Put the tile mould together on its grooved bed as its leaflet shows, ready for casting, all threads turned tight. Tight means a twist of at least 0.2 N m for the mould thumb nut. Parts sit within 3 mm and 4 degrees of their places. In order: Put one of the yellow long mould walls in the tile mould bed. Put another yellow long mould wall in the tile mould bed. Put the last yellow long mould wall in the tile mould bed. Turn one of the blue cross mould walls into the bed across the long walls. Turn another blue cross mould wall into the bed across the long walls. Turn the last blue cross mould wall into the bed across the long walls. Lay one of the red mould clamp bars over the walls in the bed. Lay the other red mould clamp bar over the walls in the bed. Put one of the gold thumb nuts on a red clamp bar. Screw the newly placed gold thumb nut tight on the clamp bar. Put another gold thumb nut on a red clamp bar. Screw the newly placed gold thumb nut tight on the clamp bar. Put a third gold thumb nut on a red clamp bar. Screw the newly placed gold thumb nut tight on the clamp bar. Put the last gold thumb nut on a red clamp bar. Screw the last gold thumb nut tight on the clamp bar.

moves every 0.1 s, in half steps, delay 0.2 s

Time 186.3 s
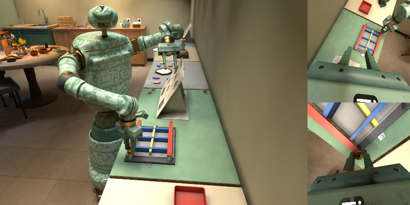C527 R472648433499600500573500431025e407578462 L520580510506577437400500491041e537550613

R495498503502608501500
R495498505500606500500
R495498505500608500500
R494498507501608502500
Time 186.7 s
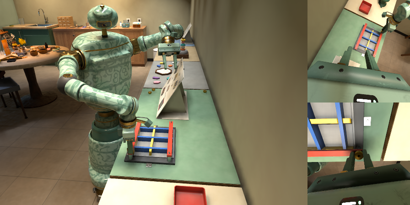C527 R472648432499600499501499400025e407580462 L520580510506577437400500491041e537550613

R494498507501606502500
R496498507502606501500
R495498509502608501500
R495498509502608501500
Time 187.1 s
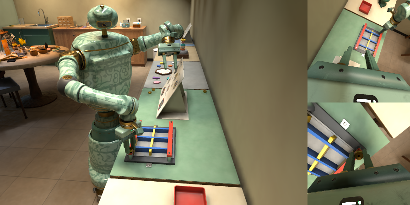C527 R472648432499600499429498429025e406582462 L520580509506577437400500491041e537550613

R495498509502606501500
R497498510502606501500
R497498510502606501500
R499498510502606499500
